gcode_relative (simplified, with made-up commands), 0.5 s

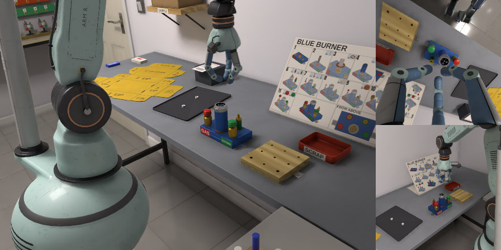R 369 -130 1074, -1 1 -100, 23 97 0, 17, tips 0 -22 143, 12 7 141, -12 7 141. Base. Camera -367 -664 1404, 64 61 -46, 65 -75 -9

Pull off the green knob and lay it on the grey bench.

G91 G1 X-7.5 Y-17.1 Z-30.5 A-0.1 B0.0 C-3.6 S43.2
M100 (thumb) 0.0 -18.0 7.9
M100 (index) 24.0 13.4 12.3
M100 (middle) -24.0 13.4 12.3
